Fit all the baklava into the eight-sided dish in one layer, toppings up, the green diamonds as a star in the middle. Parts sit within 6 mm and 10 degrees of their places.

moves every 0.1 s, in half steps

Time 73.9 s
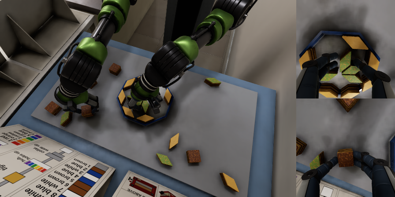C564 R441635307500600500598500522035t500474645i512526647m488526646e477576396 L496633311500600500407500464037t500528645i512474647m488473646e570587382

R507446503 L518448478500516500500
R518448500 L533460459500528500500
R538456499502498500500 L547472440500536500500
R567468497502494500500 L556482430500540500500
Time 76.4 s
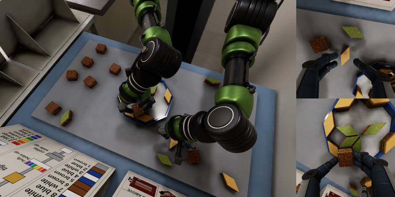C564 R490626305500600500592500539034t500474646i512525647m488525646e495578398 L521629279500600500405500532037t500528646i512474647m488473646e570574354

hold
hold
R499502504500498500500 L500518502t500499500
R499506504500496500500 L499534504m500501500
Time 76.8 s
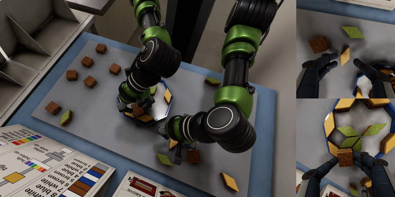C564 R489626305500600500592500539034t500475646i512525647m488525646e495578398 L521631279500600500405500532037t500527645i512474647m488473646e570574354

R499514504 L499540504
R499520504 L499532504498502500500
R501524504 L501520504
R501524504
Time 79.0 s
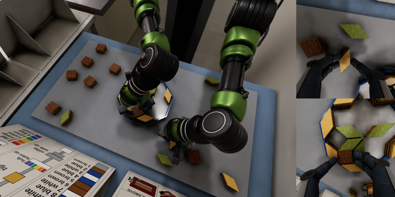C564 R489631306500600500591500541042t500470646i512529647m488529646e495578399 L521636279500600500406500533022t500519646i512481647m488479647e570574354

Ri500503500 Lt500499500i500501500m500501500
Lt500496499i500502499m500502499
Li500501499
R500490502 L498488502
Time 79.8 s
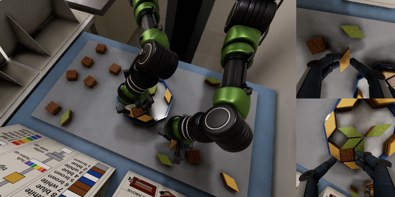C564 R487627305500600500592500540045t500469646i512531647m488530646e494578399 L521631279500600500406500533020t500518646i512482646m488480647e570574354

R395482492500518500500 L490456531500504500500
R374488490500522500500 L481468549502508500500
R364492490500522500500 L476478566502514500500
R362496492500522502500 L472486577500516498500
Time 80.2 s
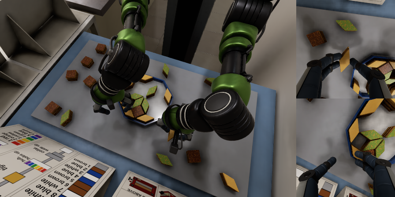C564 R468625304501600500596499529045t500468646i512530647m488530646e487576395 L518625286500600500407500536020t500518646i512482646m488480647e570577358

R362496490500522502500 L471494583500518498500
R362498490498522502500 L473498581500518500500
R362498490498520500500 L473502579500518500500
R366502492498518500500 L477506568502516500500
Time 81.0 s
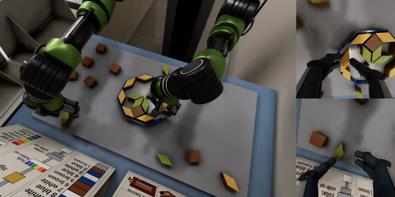C564 R425627300501600501600499508045t500468646i512530647m488530646e469564383 L511625306501600500414501551019t500518646i512482646m488480647e570583371

R469512500
hold
hold
R501498504
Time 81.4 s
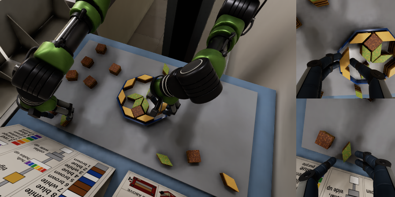C564 R421629299500600501600500507045t500468646i512530647m488530646e467562382 L511626306501600500414500551019t500518646i512482646m488480647e570583371

hold
hold
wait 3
R504498501 L502500502
hold
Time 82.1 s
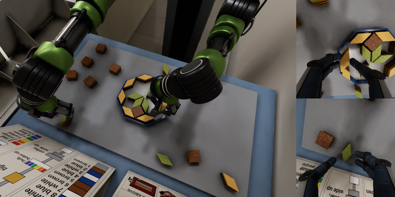C564 R421629299500600501600500507045t500468646i512530647m488530646e467562382 L511626306501600500414500551019t500518646i512482646m488480647e570583371

hold
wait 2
R503502504t500502500i500498500m500499500 L504502501498502500500
R505510503t500503500m500498500 L504506501
R505520503t500502500i500499500m500499500 L504516501
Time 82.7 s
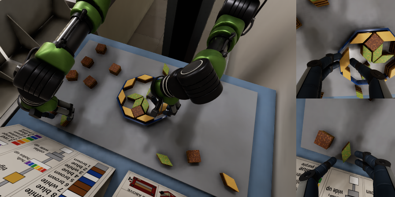C564 R421630299500600501600500507043t500469646i512529647m488530646e467562382 L511626306501600500414501552019t500518646i512482646m488480647e570583371

R502528502t500503499i500497499m500497499 L504522501
R500530502498500500500i500498500m500499500 L502528502
R500526502t500503500i500498500m500498500 L502528502
R500516502t500500501i500500501m500500501 L500530502
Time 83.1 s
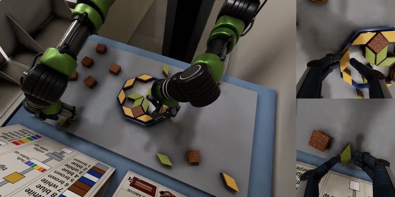C564 R422635299500600500600500506039t500472645i512527646m488528646e466561381 L512631306501600500414501552019t500518646i512482646m488480647e571583371

L500528502
L500520502
Rt500499500
hold
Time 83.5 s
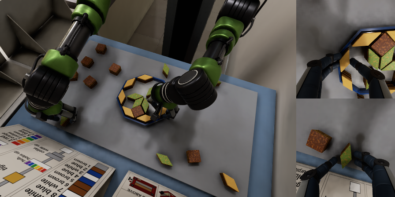C564 R422636299500600500600500506040t500472646i512528647m488528647e466560381 L512634306501600500414501552019t500518646i512482646m488480647e571583372

hold
Rt500506500i500494500m500494500 Lt500499500i500501500m500501500
Rt500506500 Lt500499500i500500501m500500501
Ri500494500m500494500 Lt500502500i500498500m500498500
Rt500506500i500493500m500494500 Lt500503500i500497500m500497500
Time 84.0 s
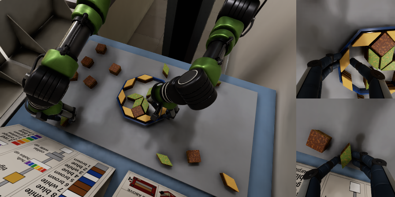C564 R422636299500600500600500506030t500476646i512523647m488523647e466560381 L512634306501600500414501552020t500518646i512482647m488480647e571583372

Rt500506500i500494500m500494500 Lt500504500i500495500m500495500
Rt500506500i500493500m500494500 Lt500509500i500491500m500490500
Rt500500499i500498499m500494499 Li500490500m500489500
Rm500494500 Li500490500m500490500
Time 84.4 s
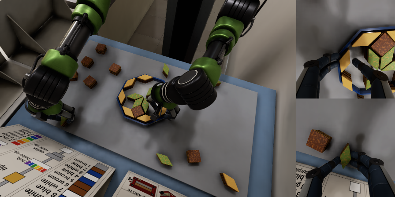C564 R422636299500600500600500506021t500480646i512519648m488516647e466560381 L512635306501600500414501552035t500526646i512475646m488473647e571583372

Rm500494500 Lm500498500
Rm500495500 Li500499500m500502500
Rm500494499 Li500503500m500504500
Rt500500501m500497500
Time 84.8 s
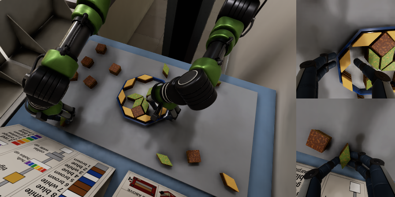C564 R422636299500600500600500506020t500478645i512519647m488511647e466560381 L512635306501600500414501552041t500528646i512470647m488471647e571583372

Rt500503499i500497499m500498499
hold
R501488504t500504499 L502488502
R501472504m500498499 L502466502
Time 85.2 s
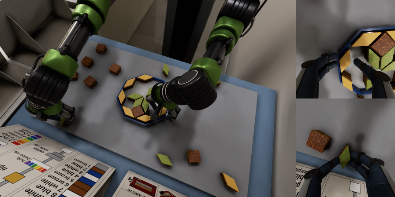C564 R422636299500600500600500506019t500479645i512518647m488511647e466561381 L512634306501600500414501552039t500528646i512472646m488472647e571583372

R503456504 L511454492500496502500
R507446505i500497499 L527452472500488500500
R522448506500496500500 L547462448500476500500
R542458508500486500500 L567472426500468500500
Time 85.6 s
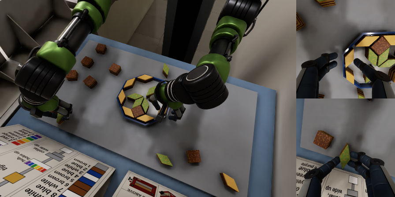C564 R422628300500600500600500507018t500479645i512518646m488511647e468563383 L515627302500600500412500547039t500528646i512472646m488472647e572583370

R570470513502476500500 L580482411500462500500
R596480520502468500500 L589490403500460500500
R612486523500462500500 L591494401500460500500
R621492525500460500500 L591496401500460500500
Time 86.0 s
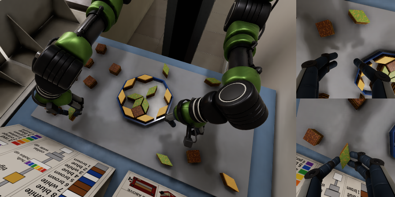C564 R436624302500600500597500523018t500479645i512518646m488511647e475571390 L529625286500600500403500526039t500528646i512472646m488472647e575580363

R623496525500458500500 L589498403500460500500
R621498525500456500500 L587498403498462498500
R621500525500456500500 L587498403498462498500
R621500525500456498500 L587498401498464498500
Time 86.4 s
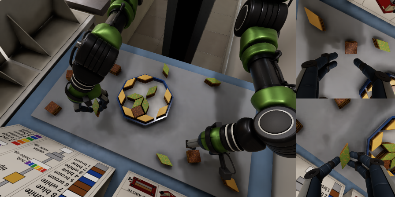C564 R457624305499600500589501546018t500479645i512518646m488511647e483579399 L543625270500600501400500504039t500528646i512472646m488472647e580576353

R623500525502454498500 L587500403498464500500
R623500525502454498500 L584506408498466500500
R623498525500454500500 L572512421498470500500
R621498527500454500500 L557520438498476498500
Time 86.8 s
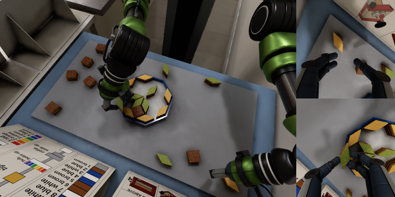C564 R477624309499600500573500568018t500479645i512518646m488511647e489583407 L557627254499600501401500484039t500528646i512472646m488472647e584568343

R619500526500454500500 L539518460498484498500
R613502525500454498500 L520512480
R598506522500458498500
R579508519500464498500
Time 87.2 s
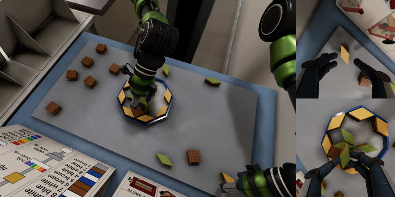C564 R495624312499600500556501583018t500479645i512518646m488511647e494585412 L563629248500600500403500477039t500528646i512472646m488472647e586564338

R554508514500474498500
hold
R511500504
hold
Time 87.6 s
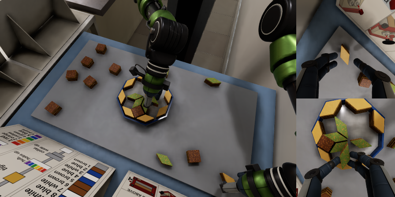C564 R504626314500600500543500590018t500479645i512518646m488511647e495585414 L563629248500600500403500477039t500528646i512472646m488472647e586564338

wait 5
R498500502
R496500503 L497496505
hold
hold
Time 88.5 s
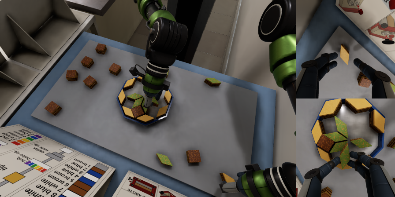C564 R504626314500600500543500590018t500479645i512518646m488511647e495586414 L562629248500600500403500477039t500528646i512472646m488472647e586564339

hold
hold
R499500506 L499516506500498500500
R502504508 L500534508
R502514508500502500500 L500540508
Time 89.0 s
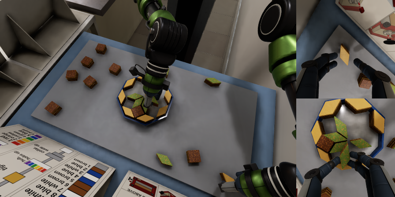C564 R504626315500600500543500590018t500479645i512518646m488511647e495586415 L562632248500600500403500476039t500528646i512472646m488472647e586564339

R501522506 L499532504
R499528506
R499530504
R499532504 L499500504
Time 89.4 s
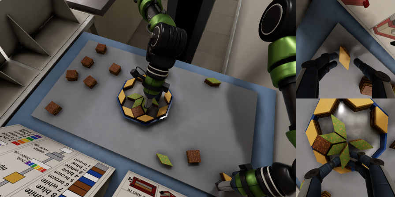C564 R504630315500600500544500590018t500479645i512518646m488511647e495586415 L562636248500600500403500476039t500528646i512472646m488472647e586564338

R498530502
R499522504
hold
hold
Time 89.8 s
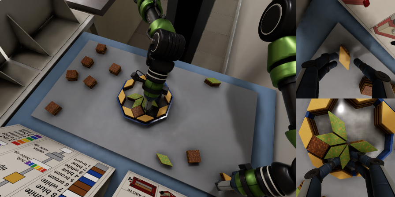C564 R504635315500600500544500590018t500479645i512518646m488511647e495586416 L562636249500600500403500476039t500528646i512472646m488472647e586564338

hold
hold
Rt500501500i500499500m500499500 Lt500494500i500505500m500505500
Rt500501500i500499500m500499500
Rt500498500i500502500m500502500 Lt500494500i500505500m500505500
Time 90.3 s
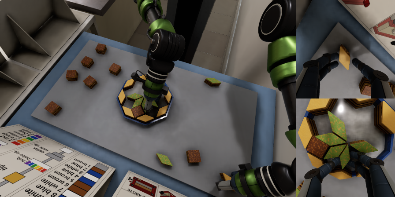C564 R504635315500600500544500590019t500479646i512518647m488511647e495586416 L562636249500600500403500476030t500524646i512476646m488476647e586564338

Rt500497500i500503500m500503500 Lt500494500i500505500m500505500
Rt500496500i500505500m500505500 Lt500494500i500505500m500505500
Rt500492500i500508500m500512500 Lt500494500i500505500m500505500
Rt500492500i500509500m500516500 Lt500499500i500499500m500505500
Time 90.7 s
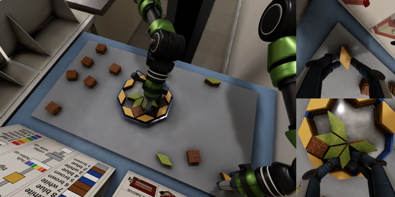C564 R504635315500600500544500590028t500475646i512522647m488516647e495586416 L562636249500600500403500476022t500519646i512479647m488481647e586564338

Rt500495500 Li500500499m500505500
Lm500505500
Li500501500m500505500
Li500500501m500505500
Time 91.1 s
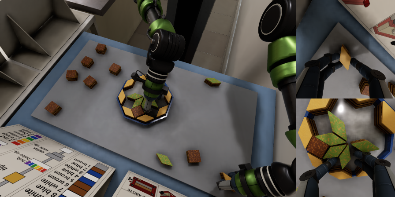C564 R504635315500600500544500590042t500470646i512529647m488529647e495586416 L562636249500600500403500476020t500519646i512478647m488486647e586564338

Lm500505500
Lt500495498i500502499m500502499
Lm500501499
R498486502 L498490502t500494499i500503499m500501499
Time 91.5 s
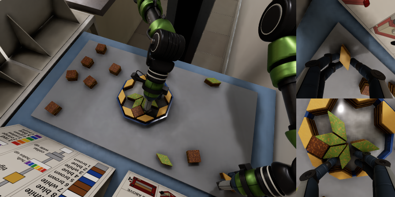C564 R504635315500600500544500590043t500470646i512529647m488529647e495586416 L562636249500600500403500476018t500518645i512479647m488487647e586564338

R498466502 L498474502t500496499m500503499
R485454507 L499456504
R460452516 L497444507
R427462531500502500500 L490446522500496500500
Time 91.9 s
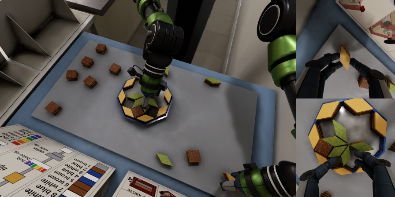C564 R502629316500600500544500590043t500470646i512529647m488529647e494586416 L562631249500600500403500476018t500517645i512479647m488487647e586565339

R396472543500506500500 L476454543500492500500
R377482551500510500500 L461468571500488500500
R368490554500512500500 L445478594500486500500
R366496555500514502500 L436488612500486500500
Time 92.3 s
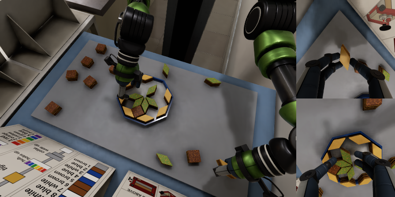C564 R480625324500600500549500587043t500470646i512529647m488529647e489589423 L555624260500600499405500470017t500517645i512479647m488487647e584574350

R366498555500514502500 L432492619502486500500
R366498555500514502500 L432496621502486500500
R364500555500514500500 L430498622502488500500
R368502554500514500500 L431500624500490500500
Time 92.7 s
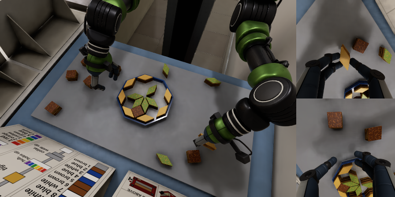C564 R458625333500600500556500583043t500470646i512529647m488529647e486590429 L544624280500600500407500462017t500517645i512479647m488487647e582583367

R374508551500514500500 L431500624500490500500
R391514546500512502500 L432498623500492502500
R412520538500508502500 L432498621500492502500
R440520526 L434498621
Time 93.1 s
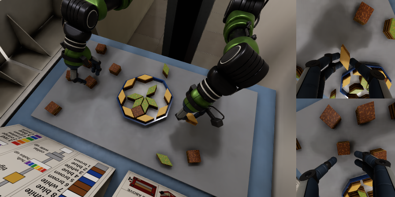C564 R440628340500600500561500579043t500470646i512529647m488529647e483590432 L532624301500600499409500458017t500517645i512479647m488487647e582589383

R468514514 L432500621502496500500
L432500621
L432500621m500504498
L436500619
